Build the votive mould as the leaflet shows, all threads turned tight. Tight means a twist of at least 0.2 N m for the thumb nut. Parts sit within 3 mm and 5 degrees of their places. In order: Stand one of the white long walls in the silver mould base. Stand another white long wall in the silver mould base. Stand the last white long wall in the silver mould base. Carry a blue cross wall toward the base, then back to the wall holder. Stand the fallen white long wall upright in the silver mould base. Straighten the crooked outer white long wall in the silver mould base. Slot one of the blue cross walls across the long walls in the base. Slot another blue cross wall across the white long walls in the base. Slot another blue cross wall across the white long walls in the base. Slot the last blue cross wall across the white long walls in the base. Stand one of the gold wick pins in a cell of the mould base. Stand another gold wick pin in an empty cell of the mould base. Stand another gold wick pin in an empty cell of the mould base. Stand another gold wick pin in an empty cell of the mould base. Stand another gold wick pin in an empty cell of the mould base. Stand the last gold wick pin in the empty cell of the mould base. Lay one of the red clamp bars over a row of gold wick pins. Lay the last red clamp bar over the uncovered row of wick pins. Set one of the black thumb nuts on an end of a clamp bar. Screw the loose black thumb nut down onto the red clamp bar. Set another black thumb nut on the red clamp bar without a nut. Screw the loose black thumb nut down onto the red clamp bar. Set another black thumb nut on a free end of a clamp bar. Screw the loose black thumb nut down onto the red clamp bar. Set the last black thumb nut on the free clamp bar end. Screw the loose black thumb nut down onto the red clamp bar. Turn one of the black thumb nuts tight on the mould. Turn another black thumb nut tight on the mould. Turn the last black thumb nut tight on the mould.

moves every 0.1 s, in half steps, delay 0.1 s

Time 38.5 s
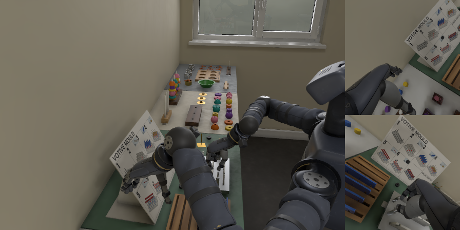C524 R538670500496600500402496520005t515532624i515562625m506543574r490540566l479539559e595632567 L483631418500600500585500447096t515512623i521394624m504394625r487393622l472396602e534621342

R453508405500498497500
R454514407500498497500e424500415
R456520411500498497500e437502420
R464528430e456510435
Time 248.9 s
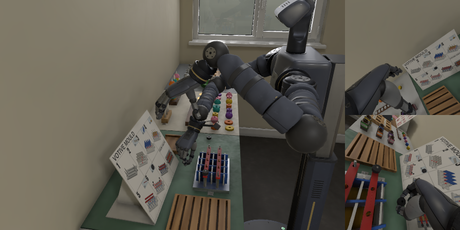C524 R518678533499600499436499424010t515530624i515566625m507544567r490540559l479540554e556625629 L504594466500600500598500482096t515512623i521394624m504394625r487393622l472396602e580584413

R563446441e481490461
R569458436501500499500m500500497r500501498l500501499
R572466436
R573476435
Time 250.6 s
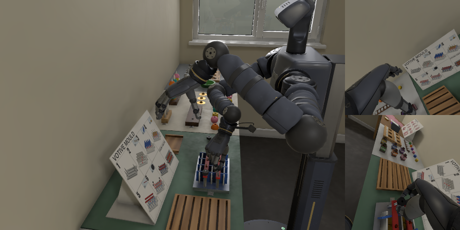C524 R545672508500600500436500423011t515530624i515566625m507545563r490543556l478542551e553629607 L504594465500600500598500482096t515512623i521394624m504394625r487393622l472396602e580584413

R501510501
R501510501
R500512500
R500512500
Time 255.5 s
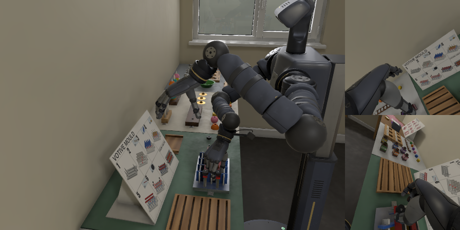C524 R543677501500600500436500423035t516509625i515574625m507544574r490540566l479539559e558637600 L504594466500600500598500482096t515512623i521394624m504394625r487393622l472396602e580584413

R466496480t503510500e490484482
R460498501t499510499
R467500524t496507499
R479502537t493504499
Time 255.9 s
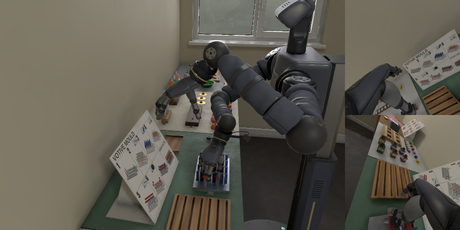C524 R537676499500600500436500424021t523523624i515574625m507544574r490540566l479539559e557634599 L504594465500600500598500482096t515512623i521394624m504394625r487393622l472396602e580584413

R501504540t492499500
R519506534t493495501
R536506519t495492501
R543504500t498490502
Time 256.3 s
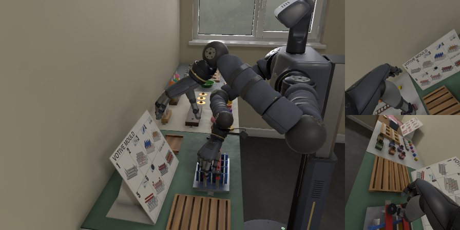C524 R539677506500600500436500424019t511525623i515574625m507544574r490540566l479539559e558636606 L503594466500600500598500482096t515512623i521394624m504394625r487393622l472396602e580584413

R537500478t502492501
R523498463t506495501
R502498458t509500501
R482498462t509507501
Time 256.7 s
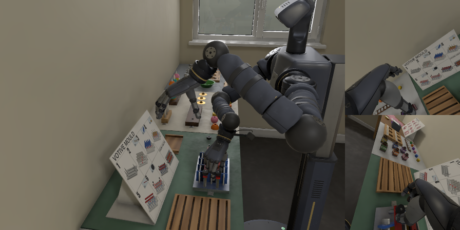C524 R543677501500600500436500423037t512507625i515574625m507544574r490540566l479539559e559637600 L504594466500600500598500482096t515512623i521394624m504394625r487393622l472396602e580584413

R467496478t506512500e491484481
R459498499t501515499e489484499
R463500522t497512499
R477502537t493509499
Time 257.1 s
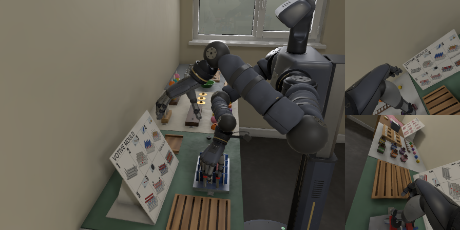C524 R536677499500600500435500424021t522523624i515574625m507544574r490540566l479539559e557634599 L504594465500600500598500483096t515512623i521394624m504394625r487393622l472396602e580584413

R502504541t492502499
R522504534t494498500
R536504516t496494501
R539502495t499492501
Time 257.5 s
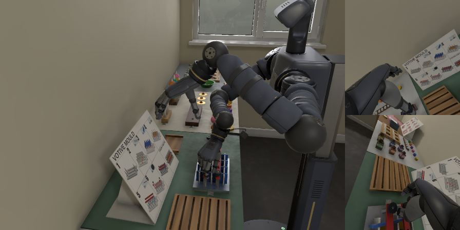C524 R539677506500600500436499424016t510527623i515574625m507544574r490540566l479539559e558636606 L504594466500600500598500482096t515512623i521394624m504394625r487393622l472396602e580584413

R534500475t503491501
R525500462t508493501
R504498456t511499501
R484496461t512507501
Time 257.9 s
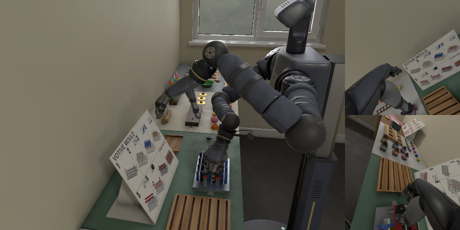C524 R543678501500600500436500423036t512508624i515574625m507544574r490540566l479539559e559637600 L504594466500600500598500482096t515512623i521394624m504394625r487393622l472396602e580584413

R464496478t507512500
R459498499t502513500e489484499
R465498521t497511499
R477500537
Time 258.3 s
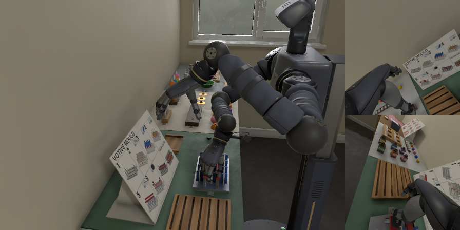C524 R537677499500600500436500423021t523523624i515574625m507544574r490540566l479539559e557635599 L504594465500600500598500483096t515512623i521394624m504394625r487393622l472396602e580584413

R499504541t493501500
R519506534t492496501
R534506518t494491502
R540504502t497487502
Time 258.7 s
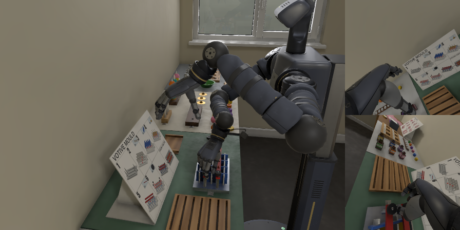C524 R538677506500600500436500424015t511529623i515574625m507544574r490540566l479539559e558636606 L504594466500600500598500482096t515512623i521394624m504394625r487393622l472396602e580584413

R529504496t502487502
R516500494t507491501
Rt508495501
Rt506499500
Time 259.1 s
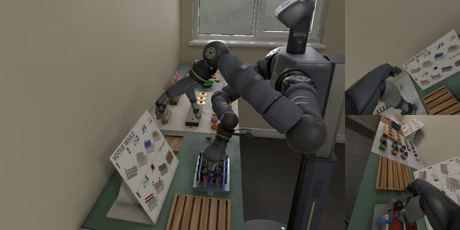C524 R542678505500600500436500423029t513515625i515574625m507544574r490540566l479539559e559637605 L504594465500600500598500482096t515512623i521394624m504394625r487393622l472396602e580584413

R500500500t504501500
Rt502503500
R505500490t501504500
R510500475t500504499
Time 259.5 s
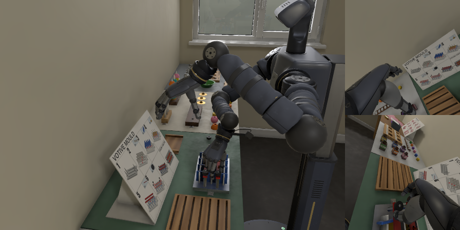C524 R543678505500600500436500423029t516515625i515574625m507544574r490540566l479539559e559637605 L504594466500600500598500482096t515512623i521394624m504394625r487393622l472396602e580584413

R503498465t500505499
R488496462t501507499
R472496474t499508499
R459496493t498507500
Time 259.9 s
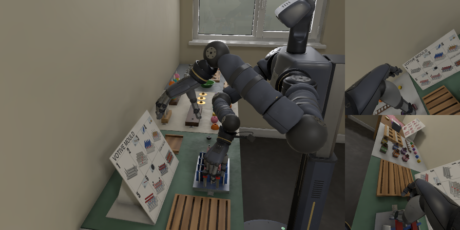C524 R541677498500600500436500423025t519519624i515574625m507544574r490540566l479539559e559636598 L504594465500600500598500482096t515512623i521394624m504394625r487393622l472396602e580584413

R462498515t496504500e489486512
R474500531e491490529
R495502537t497500500e497498535
R513504536t498498500
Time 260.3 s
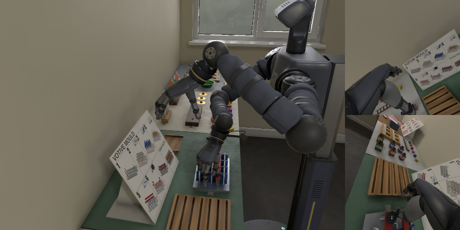C524 R536677503500600500436500423020t514524624i515574625m507544574r490540566l479539559e557635603 L504594465500600500598500482096t515512623i521394624m504394625r487393622l472396602e580584413

R528504523t500496500
R538504506t501495501
R536500487t503495501
R532498469t506496501
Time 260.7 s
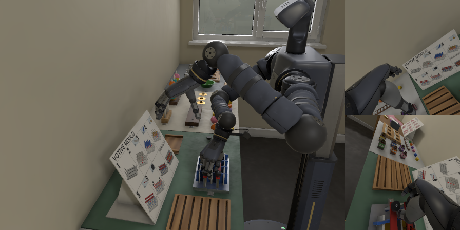C524 R541678506500600500436500423026t508518624i515574625m507544574r490540566l479539559e559637605 L504594466500600500598500482096t515512623i521394624m504394625r487393622l472396602e580584413

R514498458t508500501
R491496457t509505500
R471494470t506509500
R459496491t502510499
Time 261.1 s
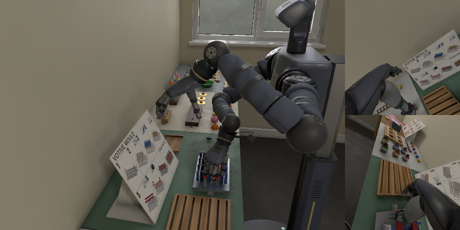C524 R541677498500600500436500423029t520515625i515574625m507544574r490540566l479539559e558636598 L504594465500600500598500482096t515512623i521394624m504394625r487393622l472396602e580584413

R458498516t498507499
R460500536t496503499
R483500547t495500500
R514502549t496499500i500499500e501502550
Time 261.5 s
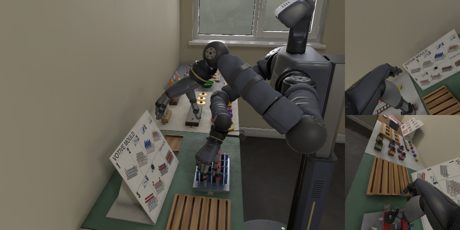C524 R534677504500600500436500423021t517522624i515574625m507544574r490540566l479539559e557635603 L504594465500600500598500482096t515512623i521394624m504394625r487393622l472396602e580584413

R541504534i500498500
R555504510t499504500i500494499m500500499r500500499l500500499
R547504496501474499500t500502501i500496500m500500501r500501500l500500501
R523502496501434499500t500503500i500497500m499500500r500501500l500499500
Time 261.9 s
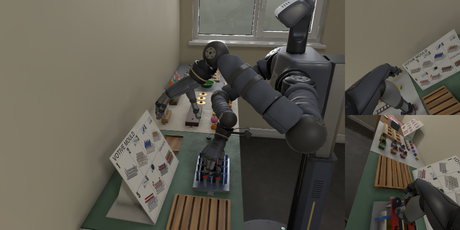C524 R544678508500600500441500419017t515524624i515570625m507544573r490540565l479539559e559637608 L504594465500600500598500482096t515512623i521394624m504394625r487393622l472396602e580584413

R503502500500412500500t501507499i501493499m500500498r500500498l500500498
R496498501499408499500t500499500i499500500m500500501r500499500l501500500
R497498500499410499500m500500501l500500501
R499498499499414499500
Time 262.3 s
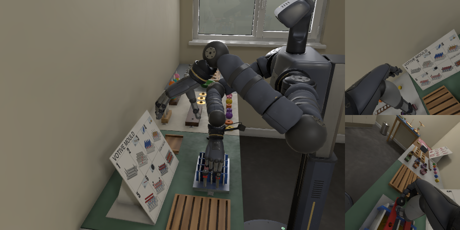C524 R544678508500600501502501400016t515525624i515569625m506543574r490540565l479539559e551625610 L504594466500600500598500482096t515512623i521394624m504394625r487393622l472396602e580584413

R500498497497414500500i500501500
R499498499499410501500r500501500
R499498499500408500500
R500498500499436499500
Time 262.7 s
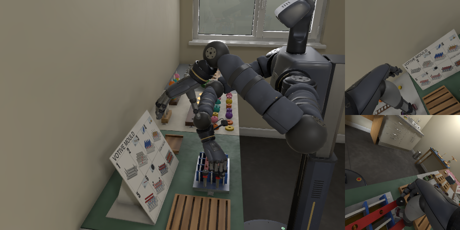C524 R544678508500600500562500421018t515524624i515570625m506544574r490540566l479539560e550622599 L504594466500600500598500482096t515512623i521394624m504394625r487393622l472396602e580584413

R501498499499472499500
hold
Rt500503500i500498500
Rt500505500i500496500
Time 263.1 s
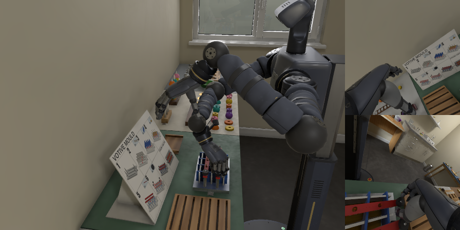C524 R544678507501600500571499429017t515524624i515569625m506544574r490540566l479539560e550622596 L504594465500600500598500482096t515512623i521394624m504394625r487393622l472396602e580584413

Rt500505500
Rt500504500i500496500
Rt500502499i500498499
Rt500507498i501494498m500500498r500500498l500500498
Rt501512497i502490497m500500497r500500497l501500497
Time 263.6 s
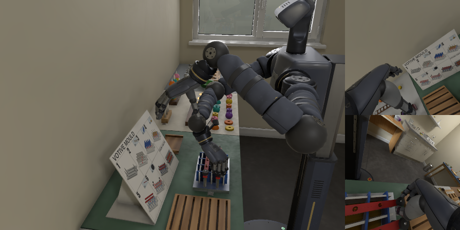C524 R544678507500600500571500429011t515528624i515566625m506544574r490541565l478539559e550622596 L504594465500600500598500482096t515512623i521394624m504394625r487393622l472396602e580584413

Rt501512497i502489497m500500497
R500498500500504500500m500500497r500500497l501501497
R500500500500534500500m500500497r500500497
R501500501500566500500m500500497l500500498
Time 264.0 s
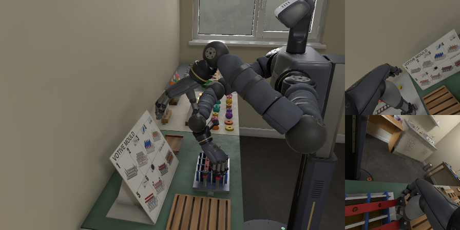C524 R544678507500600500564500423010t515529624i516565625m506544570r490540561l479540556e550622598 L504594465500600500598500482096t515512623i521394624m504394625r487393622l472396602e580584413

R501500501500584500500m500500497r500500497l500500498
R501500501500588500500e512520556
R500500500500588500500m500500497r500501497l500501498
R500500500500590500500e521536527
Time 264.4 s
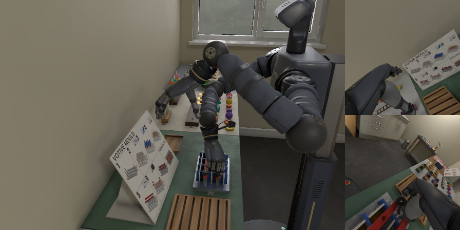C524 R544678508500600500507500400010t514529624i516565625m506544566r491541558l479540553e552626610 L504594466500600500598500482096t515512623i521394624m504394625r487393622l472396602e580584413

R500500500500590500500t503512497m500500497l500501498
R500500500500590500500m500501498r499501499
R499500499500590500500
R500498497500590500500
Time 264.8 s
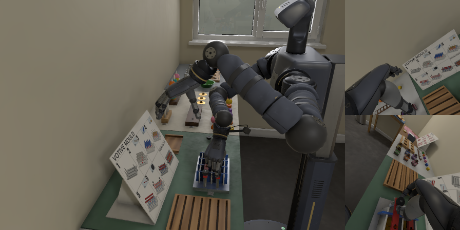C524 R544678508501600500445500416011t515529624i516565625m506545563r490542557l478541551e558636609 L504594466500600500598500482096t515512623i521394624m504394625r487393622l472396602e580584413

R500498497501590501500r500501499l500501499
R500500497501590501500
R500500497501590501500e531526424
R499498499503586500500e523512423
